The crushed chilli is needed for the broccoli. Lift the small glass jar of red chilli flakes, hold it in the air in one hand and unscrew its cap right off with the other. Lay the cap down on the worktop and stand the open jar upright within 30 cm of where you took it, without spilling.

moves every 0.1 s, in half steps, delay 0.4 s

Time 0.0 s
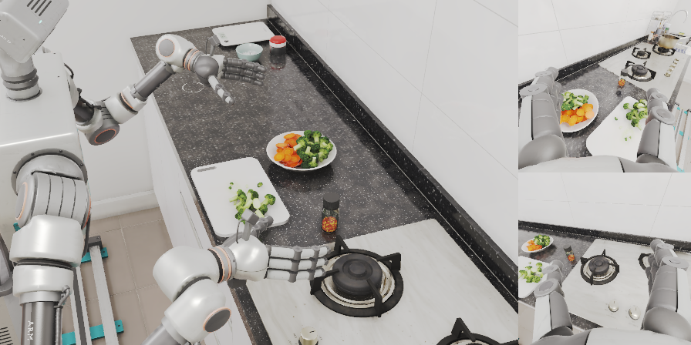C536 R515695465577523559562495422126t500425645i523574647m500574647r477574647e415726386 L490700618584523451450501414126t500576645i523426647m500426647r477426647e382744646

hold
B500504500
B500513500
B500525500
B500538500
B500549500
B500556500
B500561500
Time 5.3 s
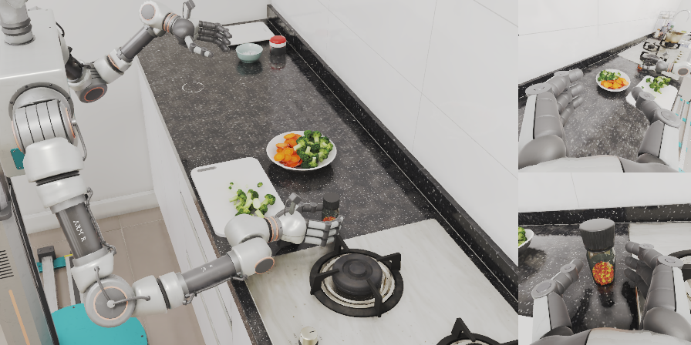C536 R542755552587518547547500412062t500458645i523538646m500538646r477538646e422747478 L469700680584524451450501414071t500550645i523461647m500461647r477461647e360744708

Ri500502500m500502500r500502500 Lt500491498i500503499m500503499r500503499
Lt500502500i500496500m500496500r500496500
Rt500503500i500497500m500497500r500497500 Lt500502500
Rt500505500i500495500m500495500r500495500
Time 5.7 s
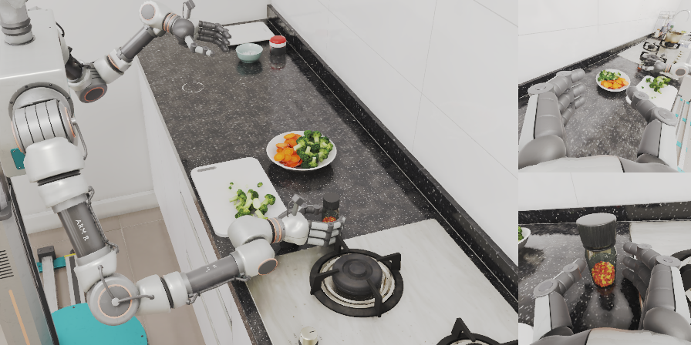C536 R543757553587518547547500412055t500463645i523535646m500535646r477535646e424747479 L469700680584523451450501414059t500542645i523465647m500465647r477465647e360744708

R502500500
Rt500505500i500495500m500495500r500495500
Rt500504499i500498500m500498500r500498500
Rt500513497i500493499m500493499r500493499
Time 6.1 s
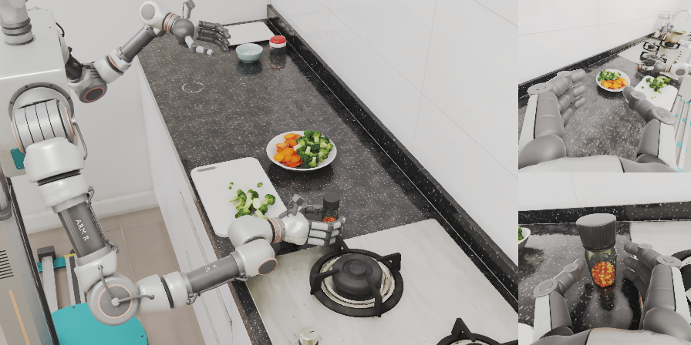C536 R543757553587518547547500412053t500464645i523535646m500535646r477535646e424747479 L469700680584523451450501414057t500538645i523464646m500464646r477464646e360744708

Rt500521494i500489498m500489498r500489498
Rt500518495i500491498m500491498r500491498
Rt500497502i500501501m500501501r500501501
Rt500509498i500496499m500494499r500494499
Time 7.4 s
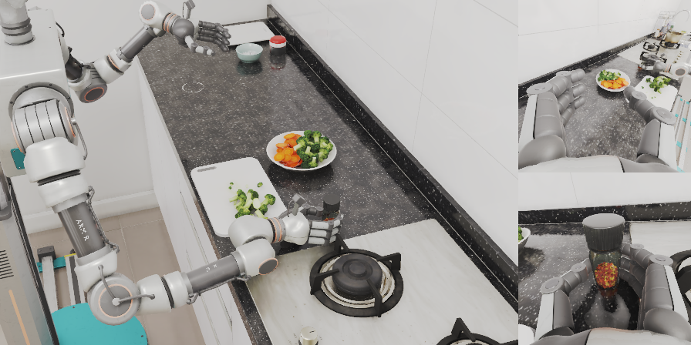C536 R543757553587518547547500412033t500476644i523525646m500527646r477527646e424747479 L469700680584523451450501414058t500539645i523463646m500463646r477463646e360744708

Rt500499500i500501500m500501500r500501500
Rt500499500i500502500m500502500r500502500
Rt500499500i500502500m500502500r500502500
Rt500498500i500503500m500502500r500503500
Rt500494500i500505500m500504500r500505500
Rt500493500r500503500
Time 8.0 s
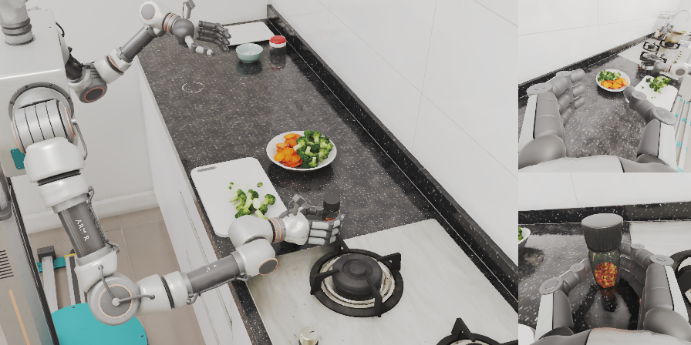C536 R543757553587518547547500412038t500473644i523527646m500529646r477529646e424747479 L469700680584523451450501414058t500539645i523463646m500463646r477463646e360744708

hold
Rt500497501i500502500
R498498498t500495501i500504500m500503500r500503500
R494496494m500503500
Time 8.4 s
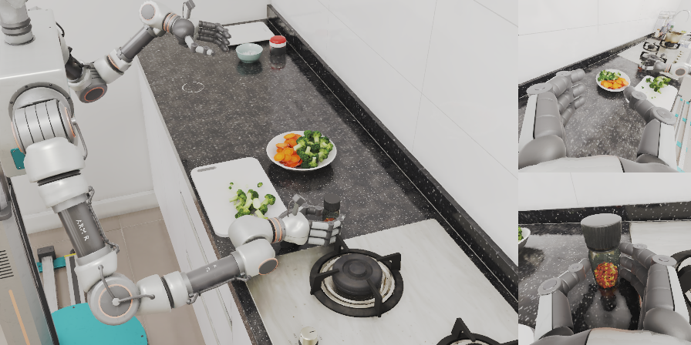C536 R543757553587518547547500412044t500470644i523530646m500531647r477532646e424747479 L469700680584523451450501414058t500539645i523463646m500463646r477463646e360744708

R490494492
R490494490
R492496492
hold
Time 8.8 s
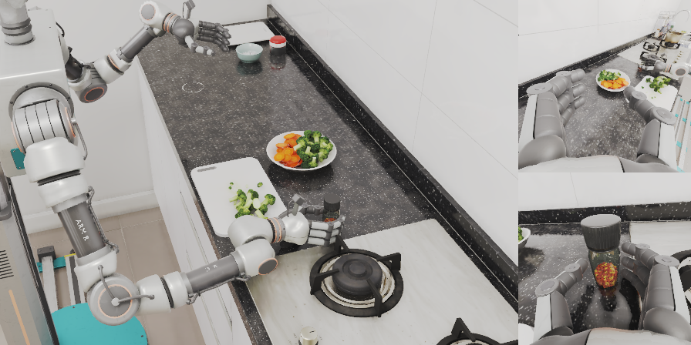C536 R543756553587518547547500412052t500465645i523534646m500534646r477534646e424747479 L469700680584523451450501414058t500539645i523463646m500463646r477463646e360744708

hold
hold
R500500502t500505500i500495500m500495500r500495500
R500500504
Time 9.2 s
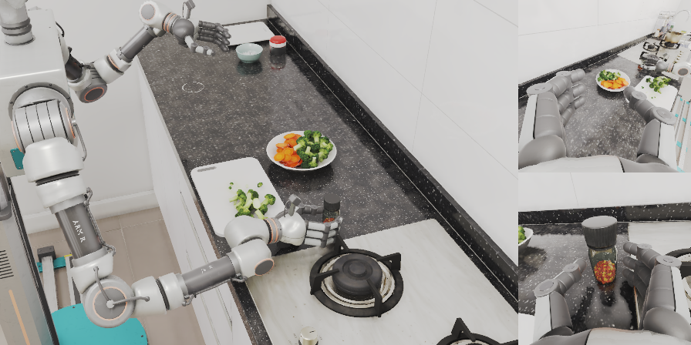C536 R541755551587518547547500412055t500463645i523535646m500535646r477535646e422747477 L469700680584523451450501414058t500539645i523463646m500463646r477463646e360744708

Rt500505500m500495500
Rt500504499m500498500
Rt500512497i500494499m500494499r500494499
Rt500505500i500496500m500496500r500496500
Rt500504500i500496500m500495500r500496500
Rt500497501i500496501m500501501r500501501
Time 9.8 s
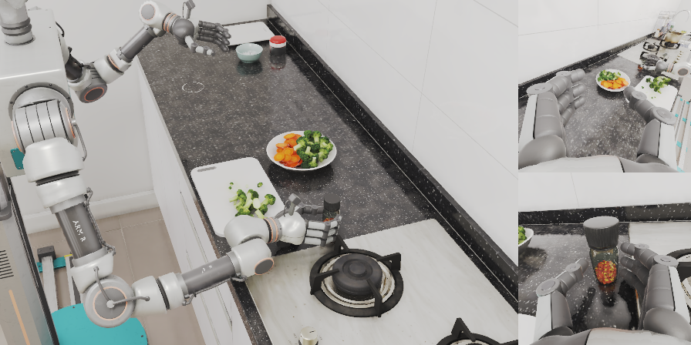C536 R541755552587518547547500412047t500466645i523531646m500531647r477531646e422747477 L469700680584523451450501414058t500539645i523463646m500463646r477463646e360744708

Rm500501500
Rt500503500i500499500m500498500r500499500
Rt500518495i500493498m500490498r500491498
Rt500527490i500488496m500485496r500486496
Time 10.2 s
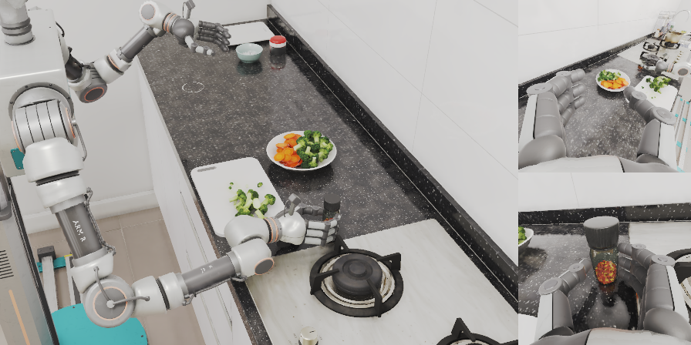C536 R541755552587518547547500412039t500472645i523527646m500528646r477528646e422747477 L469700680584523451450501414058t500539645i523463646m500463646r477463646e360744708

Rt500521492m500488496r500489497
Rt500523491i500486496m500486496r500488497
hold
Rt500524491m500485496r500487497
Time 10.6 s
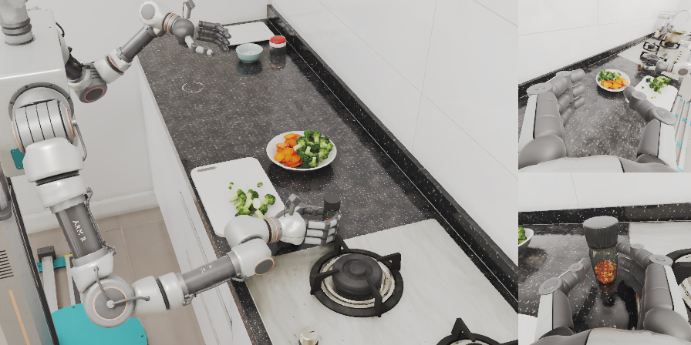C536 R541755552587518547547500412037t500472645i523526647m500527647r477527646e422747477 L469700680584523451450501414058t500539645i523463646m500463646r477463646e360744708

Ri500485495
R500498500t500525490m500484495r500487496
R500494500t500526489r500486496 L508500494504502502500
R500486500i500484495 L516502488508506506500
R500472502t500527489m500483495 L529502477516512510500
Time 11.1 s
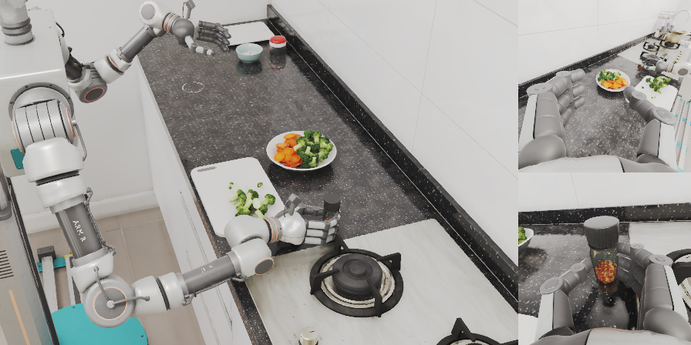C536 R541755552587518547547500412035t500474644i523526647m500526646r477526646e422747477 L469700680584523451450501414058t500539645i523463646m500463646r477463646e360744708

R498462510t500528488r500485496 L541502467522516511500
R493454524t500530487i500483494m500482494r500484495 L549502461524518513500
R487450538t500531486i500481494m500480494 L551502458526518515500
R484448555500498500500t500533484i500480493m500479493r500484495 L551502458526520515500e590450501
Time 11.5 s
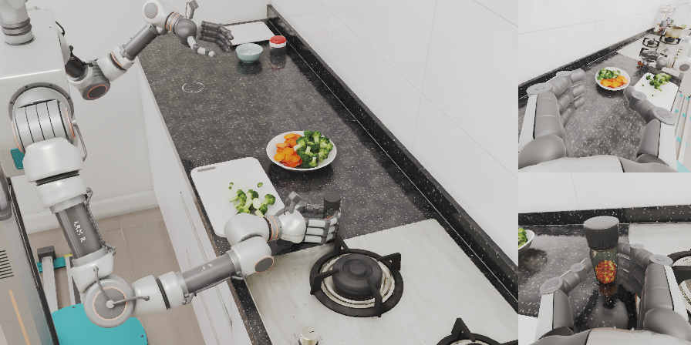C536 R541753552587518547547500412035t500474644i523525646m500526646r477525646e422747478 L471700678582528450447504415058t500539645i523463646m500463646r477463646e363742709

R480452567496496500500t500532485i500480494e506526562 L551504456526522515500e592452491
R476464575492490500500 L553504456526522513500
R474476579488486500500 L553502456524524513500
R474486581484482500500 L551502454522524515500
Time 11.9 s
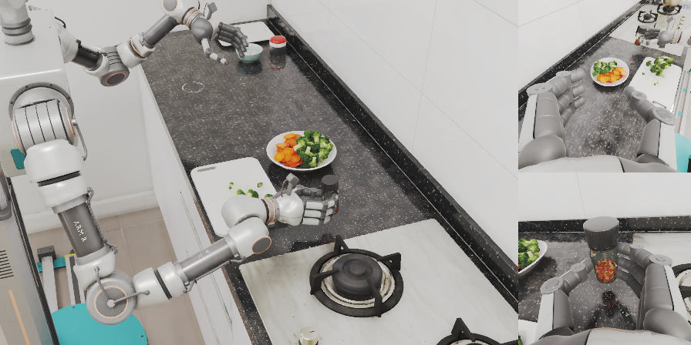C536 R539743558587518547548500412034t500475644i523525646m500526646r477523646e421751484 L482701669571546446435513425058t500539645i523463646m500463646r477463646e379732714

R474492583482478503500 L553504456522524515500
R474494583480476503500 L553504456522526515500
R474496583480476503500e547486527 L553504456522526513500
R475496585480476503500 L553504456520526513500
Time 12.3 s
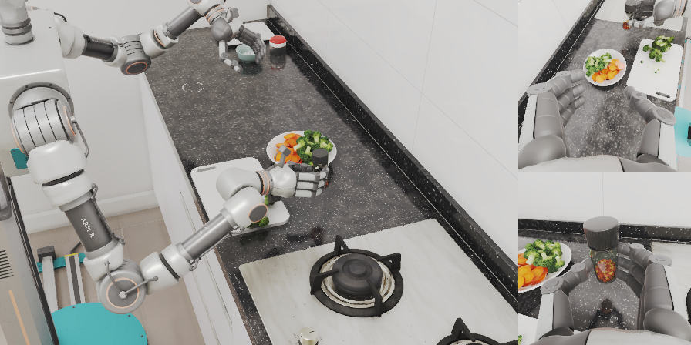C536 R534736575583522552554494416033t500475644i523525646m500526646r477523646e425754495 L493702660555563445421518441058t500539645i523463646m500463646r477463646e399721711

R473494585482476503500 L551504456518526515500
R474494583480478503500 L549508457516526516500
R474494583480478503500e547478549 L543514459516526514500
R474492581482478505500t500533484i500482494m500480494r500484495e544478553 L531524465514524512500
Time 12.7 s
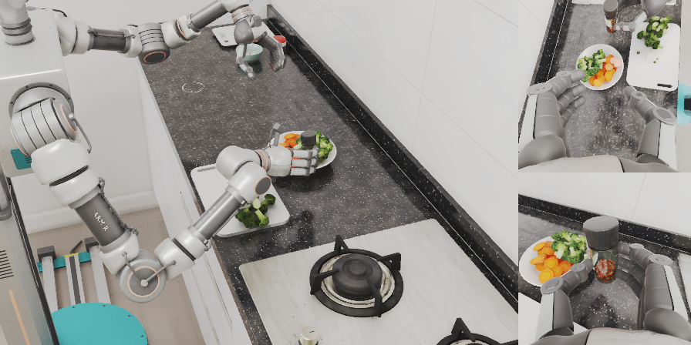C536 R528735594573532561568483428033t500475644i523525646m500526646r477523646e434752500 L504704650536578448409516461058t500539645i523463646m500463646r477463646e416707702

R476494573484480502500e539478549 L519530473512520510500
R484496555488484500500e529482537 L509528482508514508500
R489496534492490502500 L504522488506508504500
R494496516 L500514492
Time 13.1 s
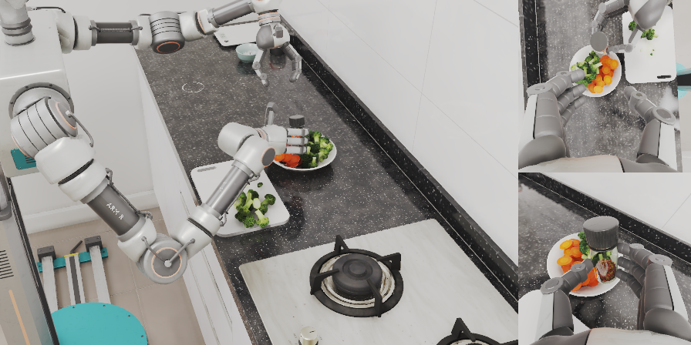C536 R522734612561542567579475444033t500475644i523525646m500526646r477523646e444748509 L514706641516587453402508483058t500539645i523463646m500463646r477463646e431692688

hold
L500502500500500500500
hold
hold
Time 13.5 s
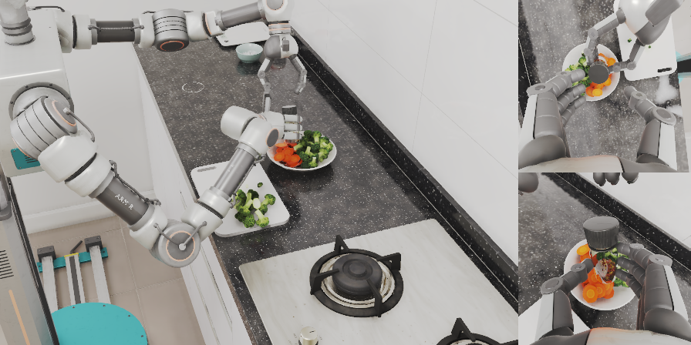C536 R519734623554549569584472454033t500475644i523525646m500526646r477523646e451744518 L516712637507590457400504493058t500539645i523463646m500463646r477463646e435687680

hold
L502506496502500500500
L504514492506498498500
L506524486508498498500
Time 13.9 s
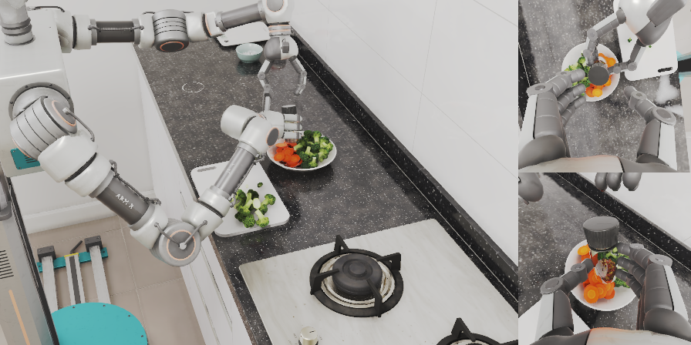C536 R519734623554549569584472454033t500475644i523525646m500526646r477523646e451744518 L516713637507590457400504493058t500539645i523463646m500463646r477463646e435687680

L506532484510498498500
L506532486508498498500
L506528488504498498500t500497500i500503500m500503500r500503500
L504520492502500498500t500495500i500505500m500505500r500505500
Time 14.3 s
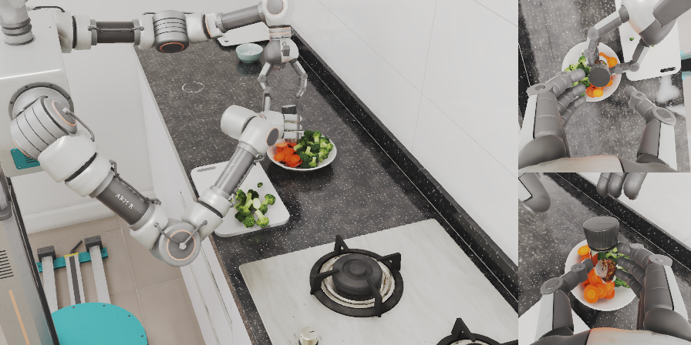C536 R519734623554549569584472454033t500475644i523525646m500526646r477523646e451744518 L516715636508591459400505492058t500539645i523463646m500463646r477463646e435688679

L502514496
L500506498t500495500i500505500m500505500r500505500
Lt500495500i500505500m500505500r500505500
Lt500495500i500505500m500505500r500505500
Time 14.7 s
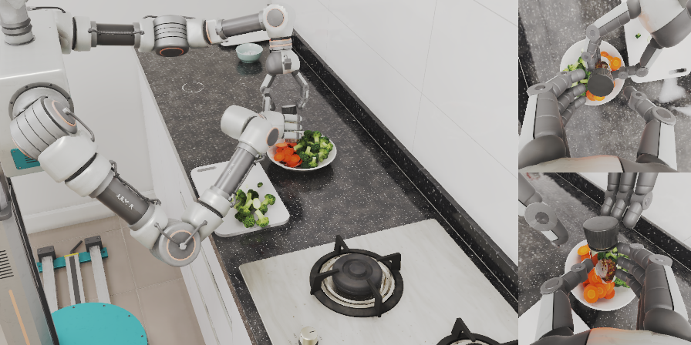C536 R519734623554549569584472454033t500475644i523525646m500526646r477523646e451744518 L518721633509593464401506491056t500538645i523464646m500464646r477464646e436690677

Lt500495500i500505500m500499500r500505500
R500500500 Lt500495500i500504500m500499500r500504500
Lt500495500i500504500r500504500
Lt500495500i500499500r500504500
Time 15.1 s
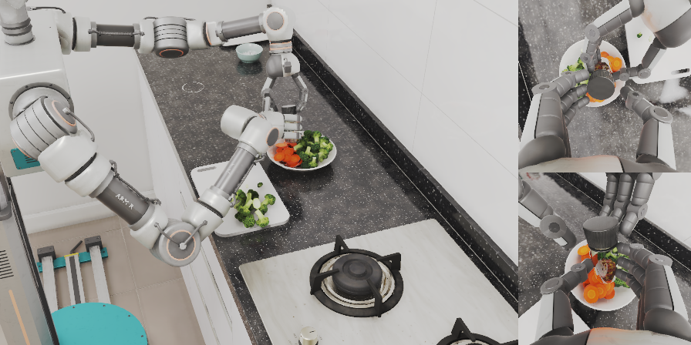C536 R519734623554549569584472454033t500475644i523525646m500526646r477523646e451744518 L518723633510593464401507492046t500533645i523470646m500469646r477470646e436691677

Lt500495500i500499500r500504500
Lt500495500r500504500
Lt500495500r500504500
Lt500495500r500504500
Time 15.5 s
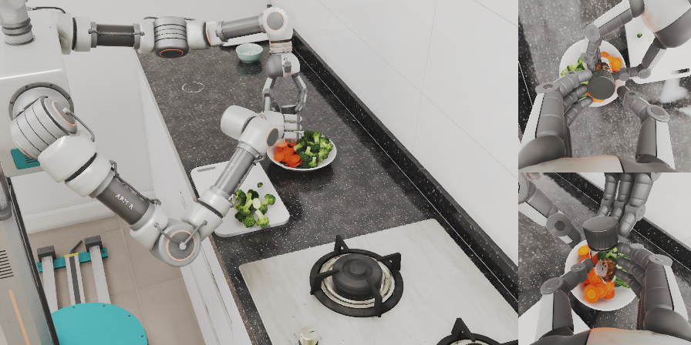C536 R519734623554549569584472454033t500475644i523525646m500526646r477523646e451744518 L518723633510593464401507492041t500527645i523473647m500468647r477475646e436691677

Lt500495500r500504500
Lt500499500r500504500
Lt500501500r500504500
Lr500504500
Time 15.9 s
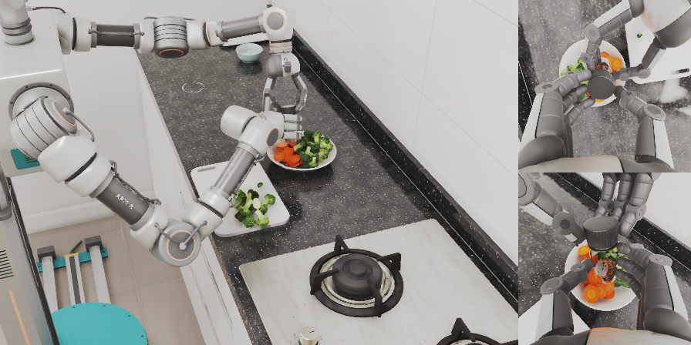C536 R519734623554549569584472454033t500475644i523525646m500526646r477523646e451744518 L518723633510593464401507492036t500522645i523472647m500468647r477480646e436691677

Lr500504500
Lr500504500
Lr500504500
Lr500504500
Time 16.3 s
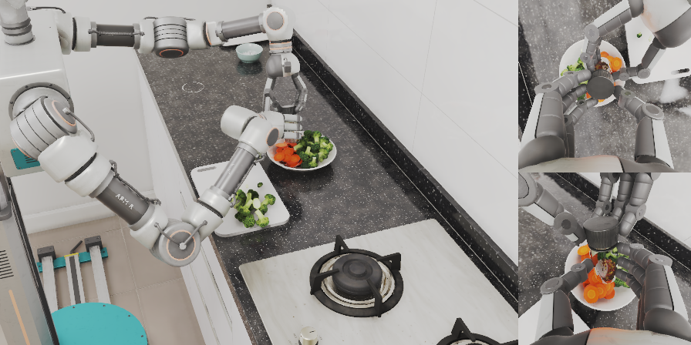C536 R519734623554549569584472454033t500475644i523525646m500526646r477523646e451744518 L518723633510593464401507492036t500521645i523472647m500468647r477484646e436691677

Lr500504500
Lr500504500
Lr500505500
hold
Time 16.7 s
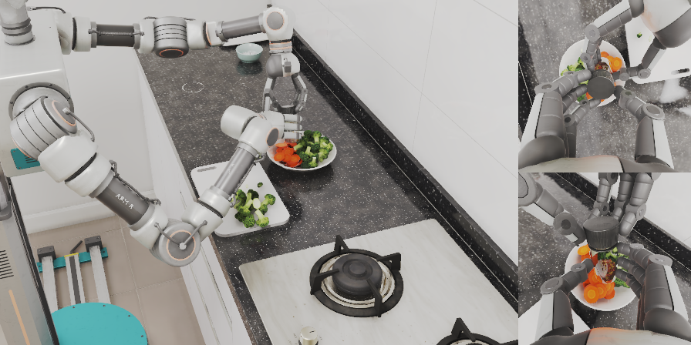C536 R519734623554549569584472454033t500475644i523525646m500526646r477523646e451744518 L518723633510593464401507492036t500522645i523472647m500468647r477489646e436691677

Lt500486495i500507499m500507499r500505498
Lt500474488i500514496m500514497r500510494
Lt500466481i500520494m500520495r500515491
Lt500469483m500521495r500511494
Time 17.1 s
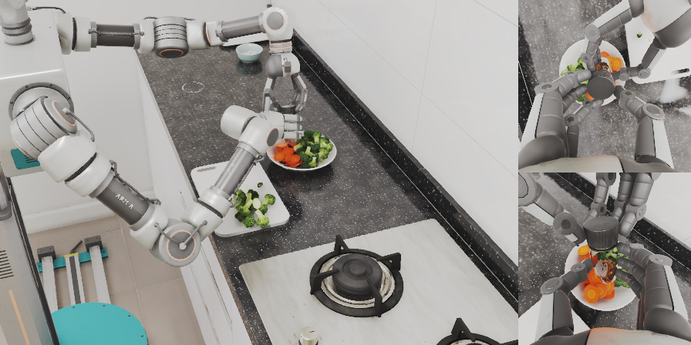C536 R519734623554549569584472454033t500475644i523525646m500526646r477523646e451744518 L518723633510593464401507492036t500522645i523472647m500468647r477493647e436691677

Li500521493m500522494
Lm500523494
Lt500472484
hold
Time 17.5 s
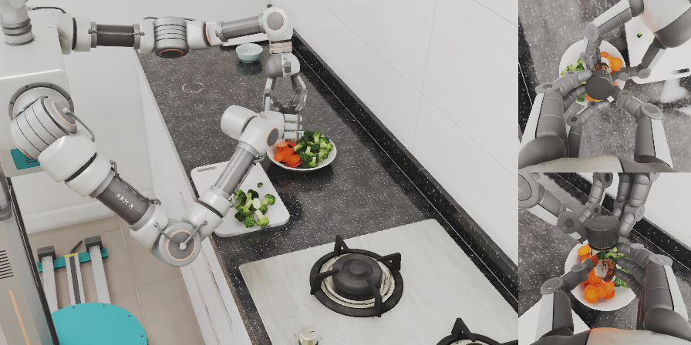C536 R519734623554549569584473454032t500476644i523525646m500526646r477522646e451744518 L518723633510593464401507491030t500516643i523473646m500468647r477505640e436691677

hold
Rt500531486m500481494r500486495
Rt500520493i500489497m500488497r500493498
Rt500502499i500500499m500499499r500504500
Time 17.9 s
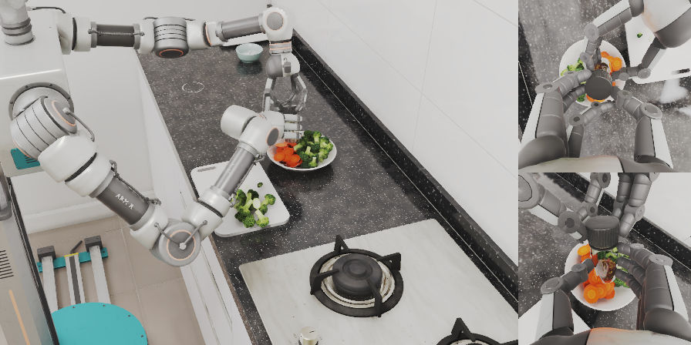C536 R519734623554549569584473454032t500476643i523525646m500526646r477522646e451744518 L518723633510593464401507491030t500516643i523473646m500468647r477509638e435691677

Rt500491501i500506500m500506500r500510501
Rt500489501i500506500m500506500r500510501
Rt500489501i500506500m500505500
Rt500494501i500503500m500502500r500503500
Rt500499500i500501500
Rt500498500i500502500m500503500r500503500 Lt500473486i500523493m500524493
R502504502506498498500
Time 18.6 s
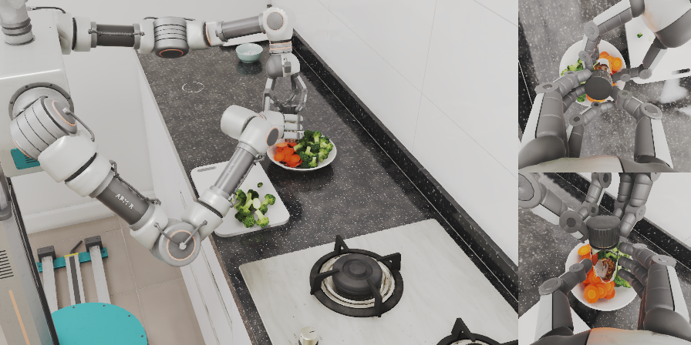C536 R519734623554549569584473454042t500471644i523530646m500530647r477530646e451744518 L518723633510593464401507491030t500515643i523472647m500468647r477509638e436691677

R502506506512496496500r500502500
R502506506516498496500
R502506504514498496500
hold
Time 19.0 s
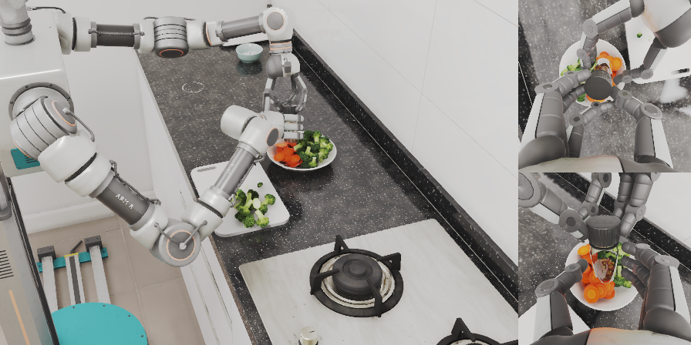C536 R519734623554548569584472454051t500465645i523533646m500533647r477534646e451744518 L518723633510593464401507492030t500515643i523472647m500468647r477509638e436691677

R500502500502500500500
R500500500
hold
Rt500504500i500496500m500496500r500496500
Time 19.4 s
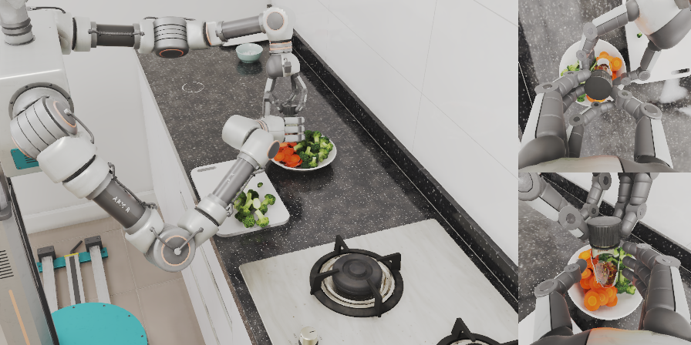C536 R519735624554540575584474453053t500464645i523534646m500535646r477535647e448746516 L518723633510593464401507492030t500515643i523472647m500468647r477509638e436691677

R500498500504502504500t500506500i500497500m500497500r500497500
R502498500506502506500t500501500i500500501m500499500r500499500
Rt500501500i500499500m500499500r500499500
R500500500t500511498i500494499m500493499r500493499
Rt500502500i500497500m500497500r500497500 Lt500474487i500523492
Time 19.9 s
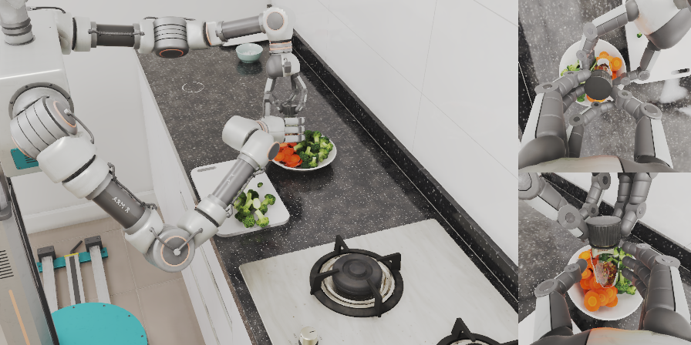C536 R519735624554540575584475453051t500465645i523533646m500533647r477533647e448746516 L518723633510593464401507492030t500515643i523472647m500468647r477509638e436691677

Rt500508498i500496499m500496499r500496499
Rt500497501i500500501m500501501r500501501
Rt500499501i500497501m500497501r500497501
Ri500496500m500501500r500501500
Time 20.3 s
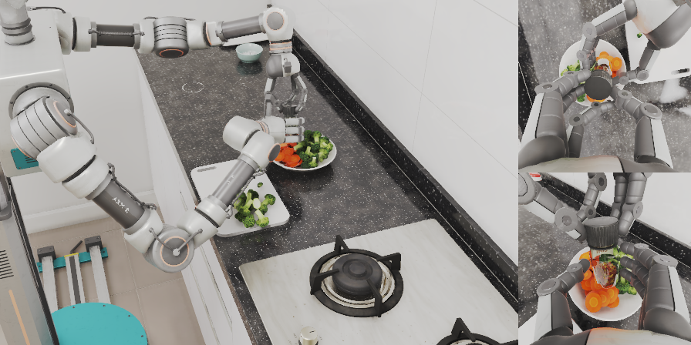C536 R520735624553539575585478451041t500471644i523530646m500530646r477529646e447746516 L518723633510593464401507492030t500515643i523472647m500468647r477509638e436691677

Ri500495500
Rt500501500i500499500m500498500r500498500
Rt500514496i500493498m500491498r500491498
Rt500523492i500488496m500487497r500486497
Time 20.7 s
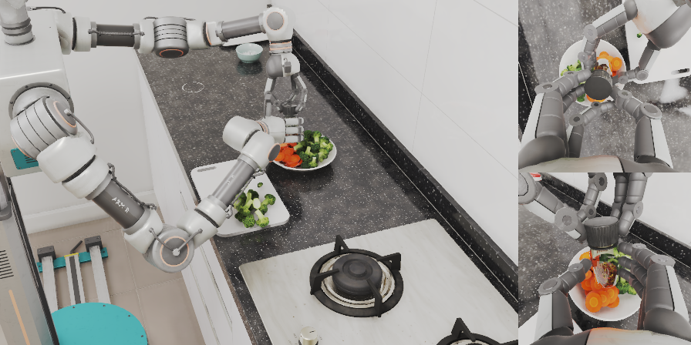C536 R520735624553539575585478451040t500470645i523528647m500528647r477528647e447747516 L518723633510593464401507492030t500515643i523472647m500468647r477509638e436691677

Rt500518494i500490497m500490498r500490498
Rt500519493i500489497m500490497r500490497
Rt500522492i500487497m500488497r500488497
Rt500524491i500486496m500487496r500487496
hold
Rt500525490m500486496r500486496 L500500500500496502500
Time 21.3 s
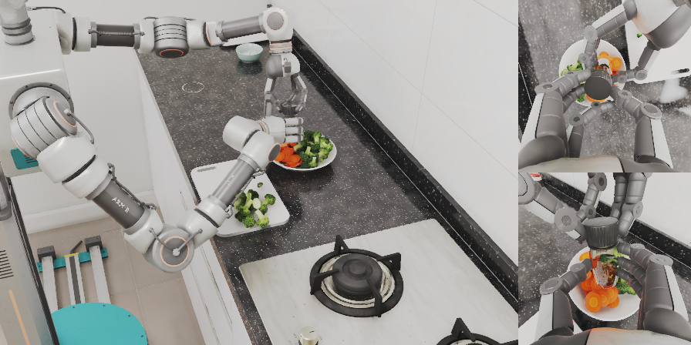C536 R520735624553539575585478451035t500473644i523525646m500526646r477526646e447747516 L518723633509593464401507492030t500515643i523472647m500468647r477509638e436691677

Ri500485495 L498498498498484506500
Rt500526489m500485496r500485496 L498498498496474508500
Rt500527489i500484495r500484496 L498498498496472510500t500475488m500525492e500510496
Rt500530487i500482494m500482494r500482494 L498498498498472510500
Rt500530487i500480494m500480494r500480494 L500500498498474510500
Ri500480493r500479493 L500498498498478508500
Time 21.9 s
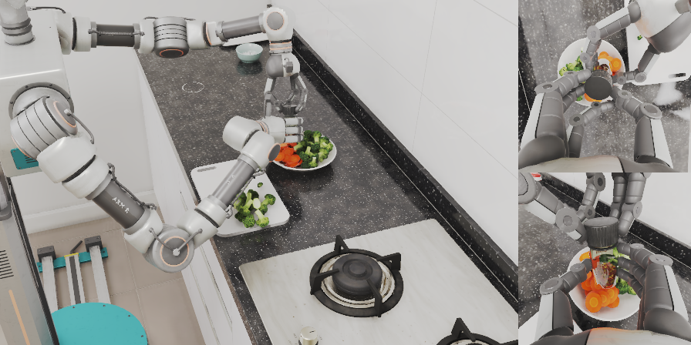C536 R520735624553539575585478452035t500474644i523525646m500526646r477526646e448746516 L518723632510593464402503481030t500515643i523472647m500468647r477509638e435691677

Ri500479493m500479493 L498498498498482506500
Rt500528488r500478492 L498500500498484506500
L498500500498484506500
L500500500498484506500
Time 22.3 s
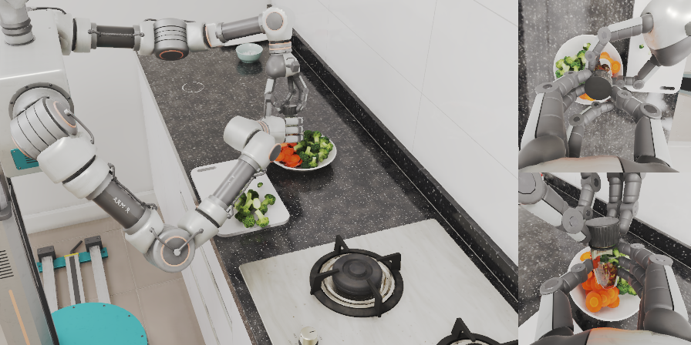C536 R519735624552539576585478453034t500476643i523526647m500528647r477528647e448746516 L517722632509593464406497466030t500515644i523473646m500467647r477509638e436692676

L500500500498484506500
R502500498502506500500t500527489i500478492m500477492r500476492 L498498500498484506500
L498500500498484506500
L498500500498484506500
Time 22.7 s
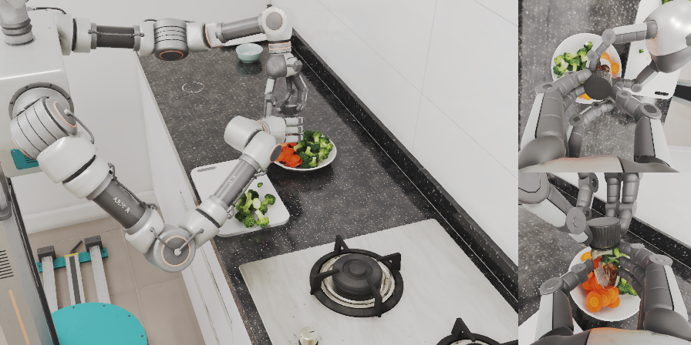C536 R519735624551540576586478454034t500477642i523527647m500528647r477529647e448746516 L517722631509593464410493457030t500515643i523473646m500467647r477509638e436692676

L500500500498484506500
L500500500498482506500
Rt500526490 L500498500500482506500
L498498500500480508500
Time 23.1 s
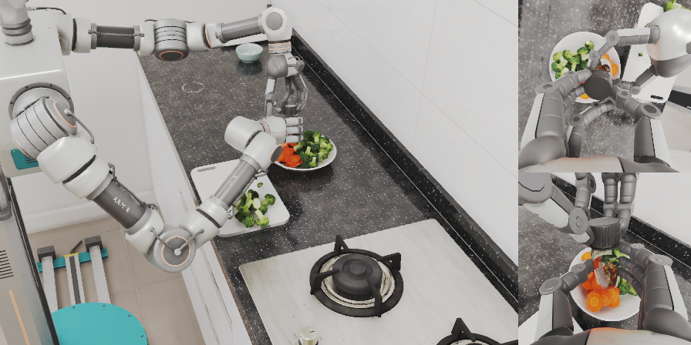C536 R519735624551540577586479454034t500477642i523527647m500528647r477529647e448746516 L517722631509593464413490452030t500515643i523473647m500467647r477509638e436692676

L498500500498478508500
L500500500498476508500
L500500500498474510500
L500498500496474510500
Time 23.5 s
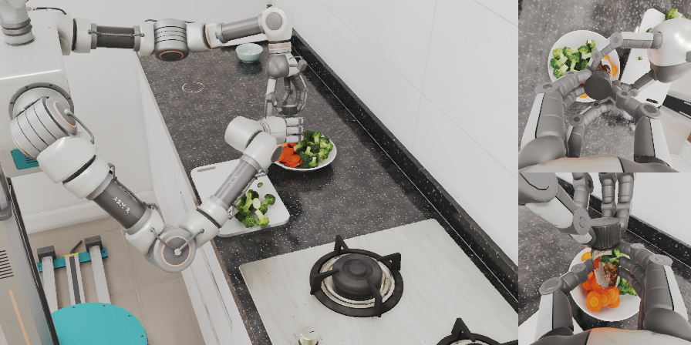C536 R519735624550540577586479454034t500477642i523527647m500528647r477529647e448746516 L517722631509593464418487445030t500515643i523473647m500467647r477509638e436692675

L500498500496474510500
R500500500 L498500500498478508500
Rt500530488i500482494m500481494r500480493 L500500500500486504500
hold
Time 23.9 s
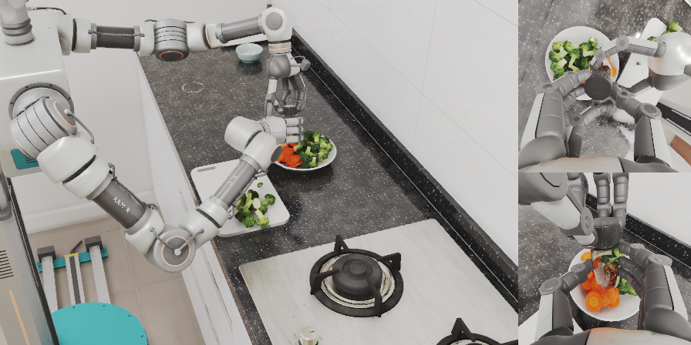C536 R519735624551539576586479453034t500476643i523526647m500527647r477528647e448746516 L517722630509593464428482434030t500515644i523473647m500467646r477509638e436692675

L500498500
hold
L500498500498492502500
L502498498496470512500
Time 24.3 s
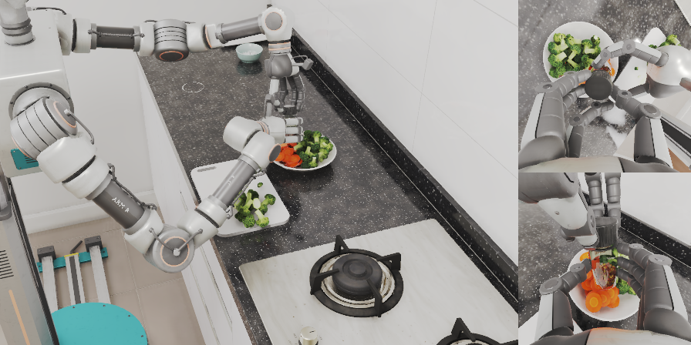C536 R520735624553539575585479452034t500473644i523524646m500525646r477525646e448747516 L517722630509593464437478425030t500515644i523473647m500468646r477509638e436693675

L502498496495444522500
L504496492493420530500e504502486
L508494492491406534500e503504482
L510496494489400538500
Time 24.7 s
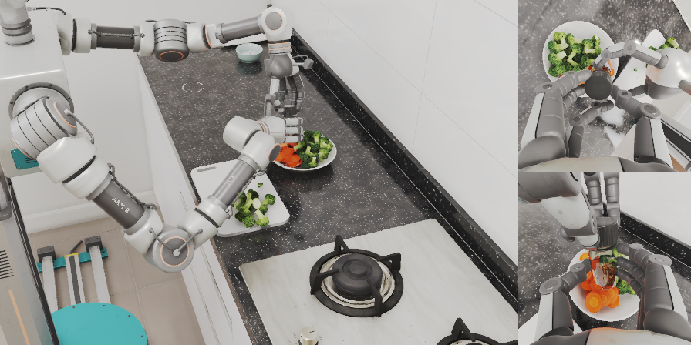C536 R520735624553539575585479451034t500473644i523524646m500525646r477525646e447747516 L517722630509593464442476422030t500515644i523473647m500468646r477509638e436693675

L510496496489400538500
L510496498491400538500
L510496498491400538500
L512496500489398538500
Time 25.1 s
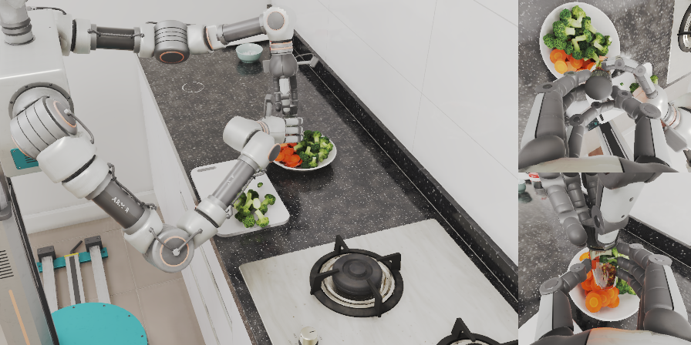C536 R520735624553539575585479451034t500473644i523524646m500525646r477525646e447746516 L518721629509593464504464407030t500516644i523473646m500468646r477509638e437693672

L512498504489398536500
L510500506489400536500
L510500508489400538500e500498490
L508500508489398538500e502502490
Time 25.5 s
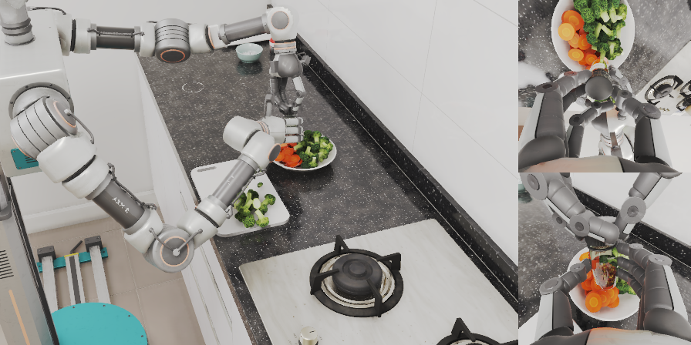C536 R520735624553539575585479451034t500473644i523524646m500525646r477525646e447746516 L521720628509593464582473449030t500516644i523473646m500468646r477509638e438690669

L506502510491398536500
L504502512491400536500
L502502512489400536500
L500502512491398538500
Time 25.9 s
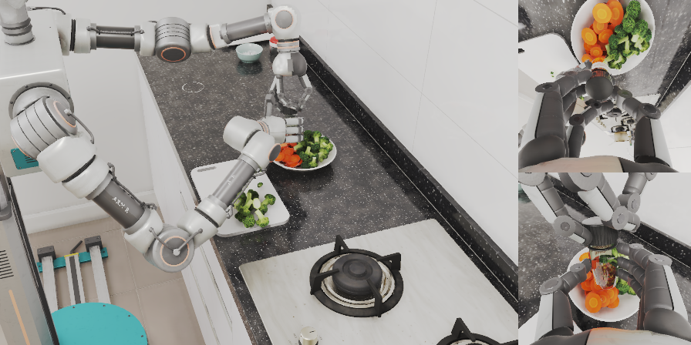C536 R520735624553539575585479451034t500473644i523524646m500525646r477525646e448746516 L522721630509593464597500523030t500516645i523473646m500468646r477509638e439689667

L498504512491398538500
L494502510491398536500
L492502510491398536500
L490502508489400538500
